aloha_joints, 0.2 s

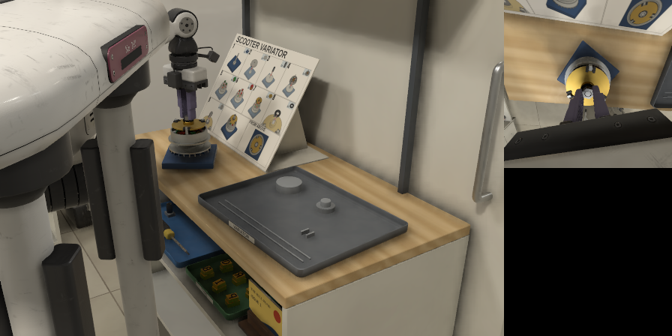R joints -34 102 79 88 78 101 159, 772 -112 127, 0 -1 -100, -59 -81 1, 18. Torso joints 563. Base. Camera -541 -380 558, 91 8 -40, 8 -100 -1
[-0.590, 1.773, 1.373, 1.542, 1.364, 1.759, 2.779, 0.16, 0.563, 0.000, 0.000, 0.000]

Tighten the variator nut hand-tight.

[-0.592, 1.773, 1.373, 1.542, 1.364, 1.759, 2.771, 0.30, 0.563, 0.000, 0.000, 0.000]
